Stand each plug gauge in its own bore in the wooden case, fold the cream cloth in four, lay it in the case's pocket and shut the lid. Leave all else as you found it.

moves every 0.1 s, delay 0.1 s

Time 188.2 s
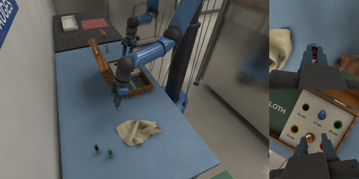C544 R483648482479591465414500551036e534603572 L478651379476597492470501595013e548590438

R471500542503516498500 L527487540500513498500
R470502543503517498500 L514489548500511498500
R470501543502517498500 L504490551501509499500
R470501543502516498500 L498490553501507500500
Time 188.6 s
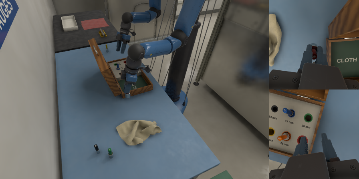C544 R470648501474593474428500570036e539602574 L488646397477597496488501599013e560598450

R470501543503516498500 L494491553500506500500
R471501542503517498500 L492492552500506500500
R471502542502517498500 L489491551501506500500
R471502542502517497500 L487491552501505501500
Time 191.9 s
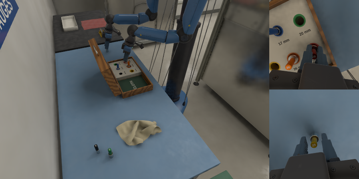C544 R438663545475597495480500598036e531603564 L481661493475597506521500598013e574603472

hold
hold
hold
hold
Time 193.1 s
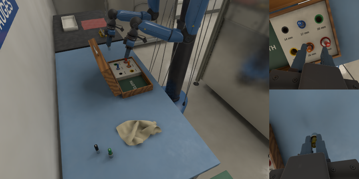C544 R447650528476596490458499591013e534603565 L486645479472596501507501600036e579603471

R525491456499482500500 L516496452500485501500
R525490456499482500500 L516498452499485501500
R525489456499482500500 L517499451499485501500
R524488455499482500500 L518499451499486502500
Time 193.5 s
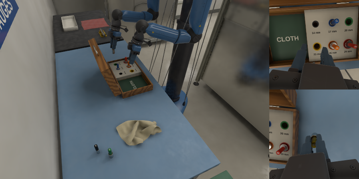C544 R459646509479596483435500576013e534603567 L493643457471595495484500599036e587603470

R524487455499483500500 L518499451499486502500
R523485454499484501500 L518499451499486501500
R522486454499484501500 L517498451499485501500
R523488455499483500500 L517498451499485501500
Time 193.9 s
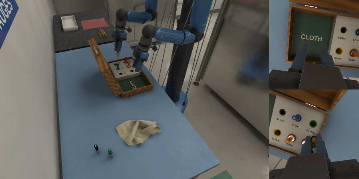C544 R469640489483596477418499558013e529603563 L502642436470595489464500593036e591603473

R525491457499483499500 L517498453499486501500
R526496462499483499500 L515499459499488501500
R528502468500482499500 L511499468499491501500
R529510476501482500500 L506499482499495500500
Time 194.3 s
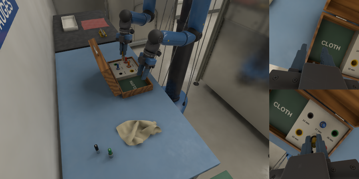C544 R481638471490596473406500534013e524603555 L509642417471594482446499584036e589603474

R528516482501483500500
R523520489501486499500
R517521494501490499500
R509513498
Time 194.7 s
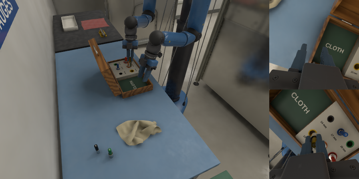C544 R492645464497596474401500511013e524602552 L510641414472594481444500583036e587603473

R502504499500499500500
R500500500
hold
R500500501
R500508501
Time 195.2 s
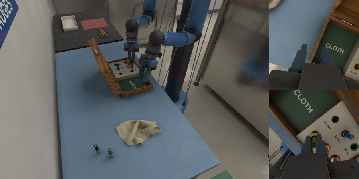C544 R494648463498597474400500509013e525603552 L509642414472594481444500583036e587603474

R500516501501499500500
R500516501
R500513500
R500512500
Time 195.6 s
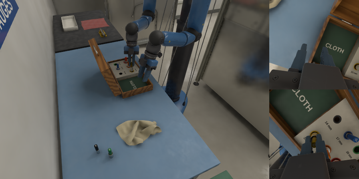C544 R494654464498597475400500508013e525603552 L509642414472594481444500583036e587603474

R501511500
R500510501
R500510501
R500506500
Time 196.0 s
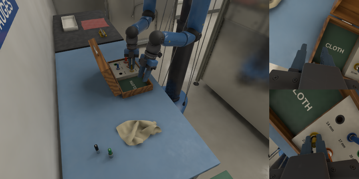C544 R494659464498597475400500508013e525603553 L509642414472594481444500583036e587603473

hold
hold
R500499500500500500523
hold
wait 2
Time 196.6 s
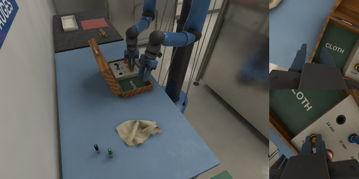C544 R494660464498597475400500508013e525603553 L509642414472594481444500583036e587603474

hold
hold
R500497501 L500500498500499500500
R500484501 L497500486500498500500
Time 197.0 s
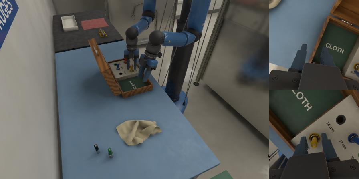C544 R494660464498597475400500508036e525603553 L509642414472594481444500583036e587603474

R501472500500501500500 L493500472500498500500
R505472500498508500500 L490500461500497500500
R508479500497514500500 L488500455500496500500
R510485501497517501500 L488499453500496500500
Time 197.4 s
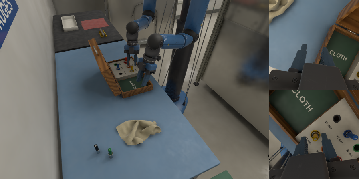C544 R495651464496596474401500513036e526603554 L507642403473594480441500581036e580603468

R511487501497518501500 L488499452499497500500
R511488501497517501500 L488499452499496500500
R510489501497517501500 L488499453500496500500
R509491502498515501500 L488499453500496500500
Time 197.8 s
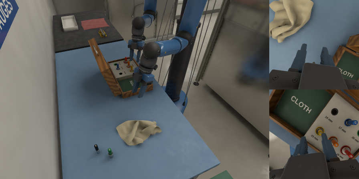C544 R499644464488595471408500539036e528603557 L501642381474594479436500577036e569601453

R507493501499511501500 L489499454499496500500
R503496500499506500500 L491499461499497500500
R501498500499502500500 L492499470499498500500
L495499484
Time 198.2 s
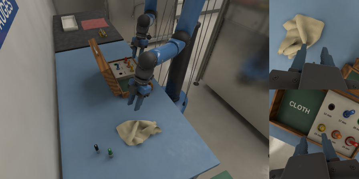C544 R502641465482594471416500554036e528603558 L497642362475594477432500574036e559594439

L499499496500499500500
hold
hold
R500500500
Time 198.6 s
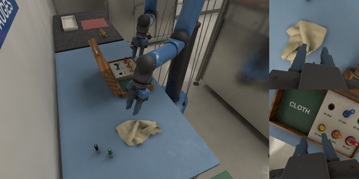C544 R502641465481594471416500555036e528603559 L496642357476594477431500573036e557592435

hold
B502501499
B507505495
B514509490
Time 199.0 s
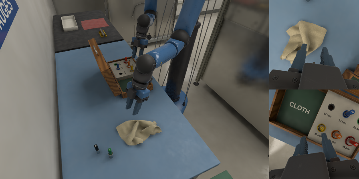C544 R502641465481594471416500555036e528603558 L495642357475594477431500573036e557592435

B521513486
B527517482
B531519480
B532520479
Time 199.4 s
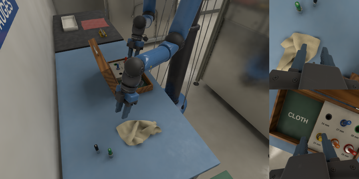C544 R493641458480594472419500559036e525603551 L481641351474594478435500576036e549592427

B531520479
B528518480
B524515483
B518511487
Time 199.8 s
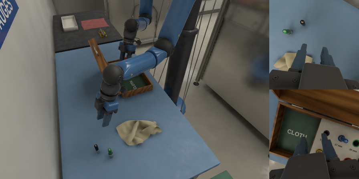C544 R481641448478594474423500564036e519603540 L463642342473594480440500580036e534592414

B511507492
hold
hold
hold
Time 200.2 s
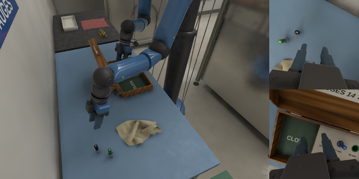C544 R477641446478594474424500565036e516603536 L456642340473594480441500581036e528592410

hold
hold
hold
R494498513500503500500 L499506488499496501500
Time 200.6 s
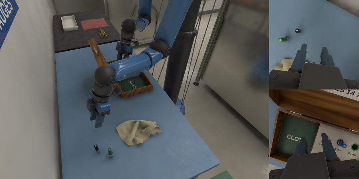C544 R478641447478594474424500565036e516603536 L457642341473594480441500581036e529592410

R489494529500506500500 L501510477498491503500
R486492540500508500500 L502512470497488504500
R484491545500509500500 L503514467496487504500
R483491547500510500500 L502516472497489503500
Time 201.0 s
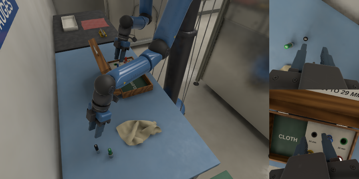C544 R472638460476594476431501572036e519603543 L457647330472592473431500572036e527591406

R482491546501510500500 L501517481498492502500
R482492546501510500500 L500510490
R482492547501510501500 L500503497
R483491547501510501500
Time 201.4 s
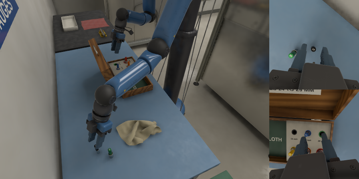C544 R464635481473594480442501582036e526602552 L458652323473591469424500565036e525588402

R483491547501510500500
R483491547501510500500
R482491547501510501500
R482491547501510501500
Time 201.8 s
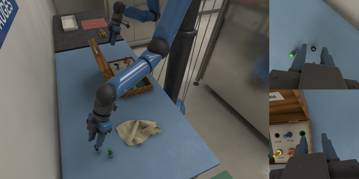C544 R456630501470594484455501589036e535601554 L458652323472591468424500565036e525588402

R482491545500510500500
R485493539501509500500
R488494530501507500500
R493497517
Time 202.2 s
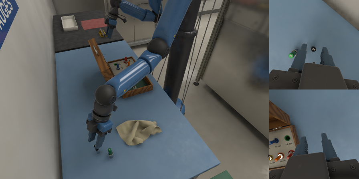C544 R449627519468594489468501595036e540600548 L458652323472591468424500565036e525588402

R498499506
hold
hold
R500500500 L499512498499499500500
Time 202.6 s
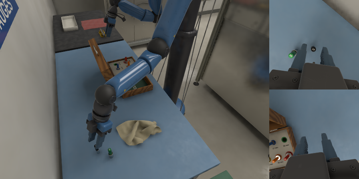C544 R448626522468594489469500595036e539601546 L458652323472591468424500565036e525588402

L498524497
L498525497
L498518497
L499509499
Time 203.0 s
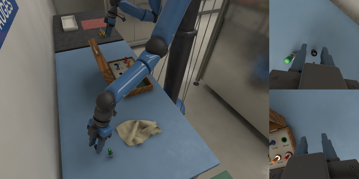C544 R448626522468594490469500595036e539601546 L457661322473591467424500565036e523585400

L500502500
hold
hold
hold
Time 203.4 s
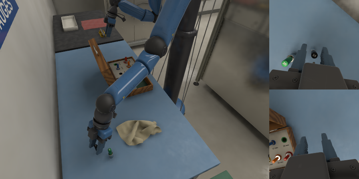C544 R448626522468594490469500595036e539601546 L457663322473590467424500565036e522584398

L500500500500500500464
hold
hold
hold
hold
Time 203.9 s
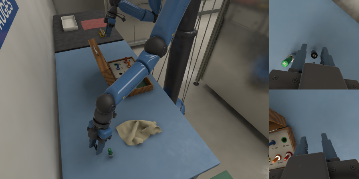C544 R448626522468594490469500595036e539601546 L457663322473590467424500565036e522584399

hold
hold
hold
L500497501
L502486505500501500500
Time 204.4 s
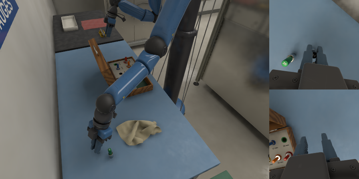C544 R448626522468594490469500595036e539601546 L457663322473591467424500565013e522584399

L504474512500503500500
L511475528500507500500
L517483543500510499500
L520490550501511499500
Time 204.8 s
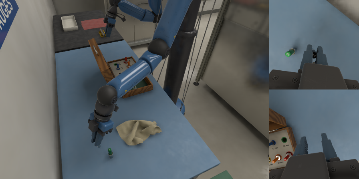C544 R448626522468594490469500595036e539601546 L459654328471591469427501569013e528591406

L521493550501512500500
L521495550500512500500
L522495549500512499500
L523493549501512499500
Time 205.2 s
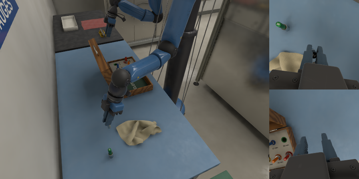C544 R448626522468594490469500595036e539601546 L468650350467591474440501580013e542600423

L523492550501512499500
L522492550500512499500
L521491550500513499500
L519491551501513499500
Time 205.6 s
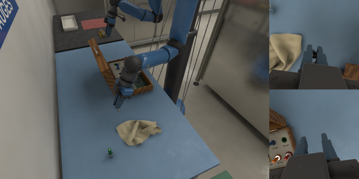C544 R448626522468594490469500595036e539601546 L478647372464591480456502590013e556603438

L515492552501512499500
L510494554501512500500
L506495555501512500500
L502496555501512500500
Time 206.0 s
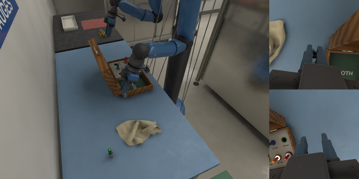C544 R448626522468594490469500595036e539601546 L484643395462592488473502596013e570602449

L498498555501512501500
L494500555501512501500
L490501555501512501500
L488502555501511501500
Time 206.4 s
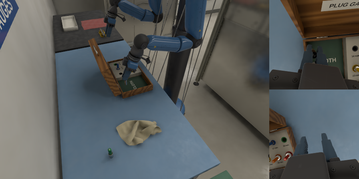C544 R448626522468594490469500595036e539601546 L484642419460592495491502600013e581600449

L486503555501511501500
L484505554501511501500
L484507551502511501500
L486510543502509501500
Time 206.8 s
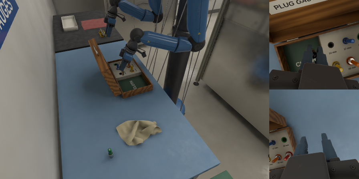C544 R448626522468594490469500595036e539601546 L477643443459591501507502600013e581601440

L490512532501506501500
L495509518501504500500
L498503506
hold
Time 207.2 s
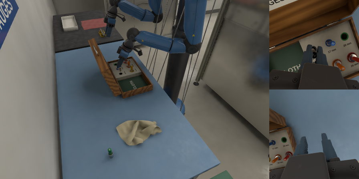C544 R448626522468594490469500595036e539601546 L473648457459591507518501598013e575602438

hold
L501510500500500501500
L502520500
L501521500
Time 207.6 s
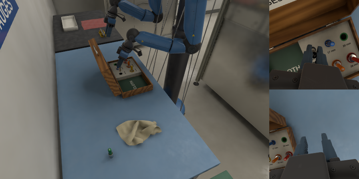C544 R448626522468594490469500595036e539601546 L473650457458591507518500598013e576602438

L500517500
L500515500
L500514500
L500508500
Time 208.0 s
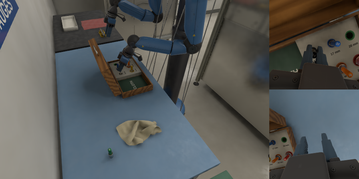C544 R448626522468594490469500595036e539601546 L473658457458590508518500598013e576602437

hold
hold
L500500499500500500523
hold
hold
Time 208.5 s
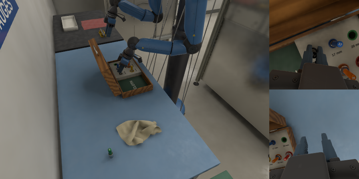C544 R448626522468594490469500595036e539601546 L473660457458590508518500598013e576602437

hold
hold
hold
hold
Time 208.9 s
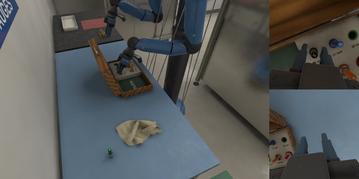C544 R448626522468594490469500595036e539601546 L473660457458590508518500598036e576602437

hold
R494500498 L500491501
R484500495 L501475500
R478500494 L504469489500498500500
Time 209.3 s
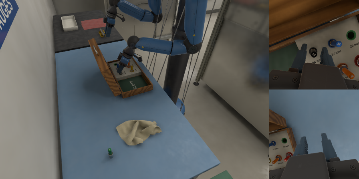C544 R446627522468594490469500595036e538601546 L473657457458590507518500598036e576602437

R477499493 L508474469499494498500
R483499495 L513484455499491497500
R493499498 L515493449500490497500
L515498446500490497500
